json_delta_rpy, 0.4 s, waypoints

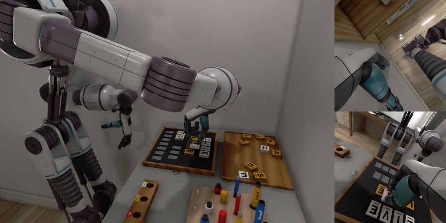R 522 63 894, 1 -14 -99, -100 3 -1, 5, tips 21 40 154, 24 76 155, 9 55 79. L 62 233 768, -77 10 -63, -63 -2 78, 119, tips 21 14 152, 30 -130 154, 6 -130 154. Base. Camera 603 -848 1374, -20 91 -36, 98 22 1

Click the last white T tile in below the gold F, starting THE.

{"right": {"position": {"x": -73.6, "y": 17.1, "z": -4.1}, "rotation": {"roll": -0.4, "pitch": 0.7, "yaw": -2.7}, "grip": 0.00, "thumb": {"thumb_x": 2.4, "thumb_y": 18.0, "thumb_z": -5.6}, "index": {"index_x": 2.5, "index_y": -17.0, "index_z": -5.8}, "middle": {"middle_x": 0.0, "middle_y": 0.1, "middle_z": -0.1}}, "left": {"position": {"x": -0.2, "y": 0.0, "z": -0.2}, "thumb": {"thumb_x": 0.0, "thumb_y": -0.1, "thumb_z": 0.0}, "middle": {"middle_x": 0.0, "middle_y": 0.1, "middle_z": 0.0}}}
